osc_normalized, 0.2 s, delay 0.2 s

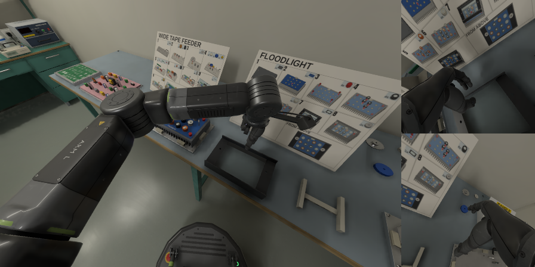R 303 -500 142, -1 -1 -100, 73 -68 0, 96, tips 15 -12 123, 24 105 124, 6 105 125, -10 40 66, -21 39 60. L 436 -147 64, -22 13 -97, -84 48 26, 27, tips 15 -26 124, 23 -67 125, 6 -68 125, -10 -40 66, -21 -39 60. Base. Head 4 42. Camera 147 3 454, 64 5 -77, 7 -100 -1

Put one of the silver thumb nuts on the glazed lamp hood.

[-0.159, -0.157, -0.013, 0.000, 0.003, -0.083, -0.49, 0.001, 0.047, 0.001, 0.000, -0.010, -0.003, 0.000, -0.043, -0.001, 0.000, 0.000, 0.000, 0.000, 0.000, 0.000, -0.002, -0.001, -0.059, 0.000, 0.000, 0.000, 0.67, 0.001, -0.010, 0.000, 0.000, 0.018, 0.000, 0.000, 0.018, 0.000, 0.000, 0.000, 0.000, 0.000, 0.000, 0.000, 0.000, 0.000, 0.000, 0.000, 0.000]
